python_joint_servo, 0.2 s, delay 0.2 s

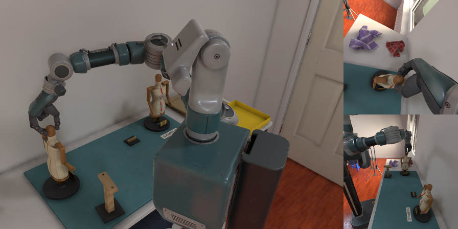R joints 111 33 -109 87 106 -59 2, 595 -52 290, -13 -16 -98, 66 72 -20, 24, tips 15 27 124, 24 66 126, 6 67 126, -10 41 57, -21 41 52. Torso joints 728. Base. Camera -102 528 891, 34 -77 -54, -90 -43 5
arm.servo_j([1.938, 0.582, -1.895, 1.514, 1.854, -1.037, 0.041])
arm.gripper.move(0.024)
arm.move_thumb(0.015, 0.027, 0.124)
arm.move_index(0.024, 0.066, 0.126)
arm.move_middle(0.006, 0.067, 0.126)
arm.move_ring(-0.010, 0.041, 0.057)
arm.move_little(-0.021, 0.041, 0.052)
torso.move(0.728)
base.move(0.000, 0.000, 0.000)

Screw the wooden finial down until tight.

arm.servo_j([2.106, 0.471, -2.108, 1.619, 1.626, -1.092, 1.131])
arm.gripper.move(0.009)
arm.move_thumb(0.016, 0.038, 0.122)
arm.move_index(0.023, 0.058, 0.124)
arm.move_middle(0.006, 0.059, 0.123)
arm.move_ring(-0.011, 0.042, 0.057)
arm.move_little(-0.021, 0.041, 0.051)
torso.move(0.729)
